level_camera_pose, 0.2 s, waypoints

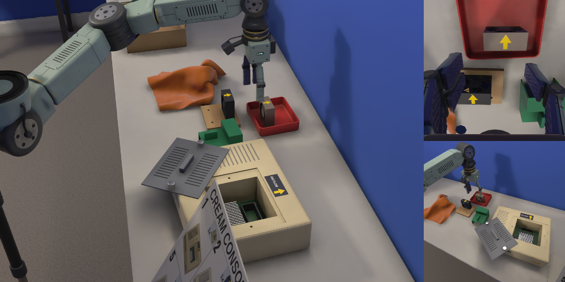R 81 819 1323, 0 100 0, 20 0 -98, 75. Camera 1706, -2 60 80, 100 4 0
R520705581500600500520500402075

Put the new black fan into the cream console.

R508703585500600500522500402075
